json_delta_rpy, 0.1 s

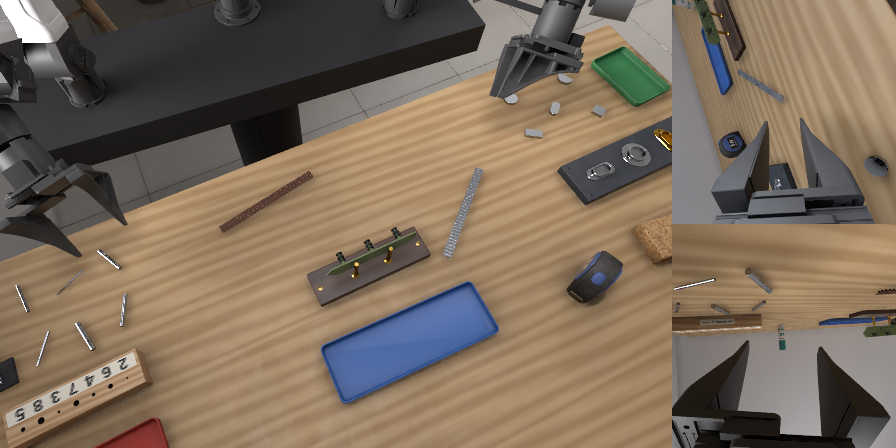R 358 -315 78, 82 30 -49, -25 96 16, 75. L 341 347 95, 52 -51 -69, -68 24 -69, 34. Camera 738 -88 670, -41 15 -90, 36 93 -1

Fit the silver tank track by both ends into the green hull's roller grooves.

{"left": {"position": {"x": 11.0, "y": -5.4, "z": -0.8}, "rotation": {"roll": 5.8, "pitch": -2.3, "yaw": -7.7}}}
